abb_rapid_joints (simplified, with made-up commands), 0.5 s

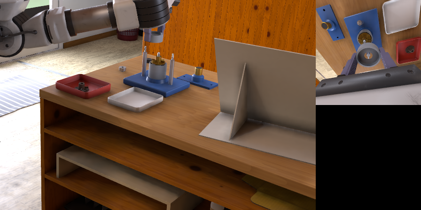R joints 31 103 -81 94 105 -98 -51, 735 157 171, -1 0 -100, -90 -44 1, 58. Torso joints 579. Base. Camera -37 -1320 608, 44 81 -38, 89 -45 7
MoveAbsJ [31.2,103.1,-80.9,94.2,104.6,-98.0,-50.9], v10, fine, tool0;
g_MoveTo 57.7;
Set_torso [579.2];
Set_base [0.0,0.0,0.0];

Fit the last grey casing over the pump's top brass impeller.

MoveAbsJ [32.1,102.0,-82.4,92.7,102.9,-97.0,-53.7], v60, fine, tool0;
g_MoveTo 46.2;
Set_torso [578.0];
Set_base [0.0,-0.2,0.0];
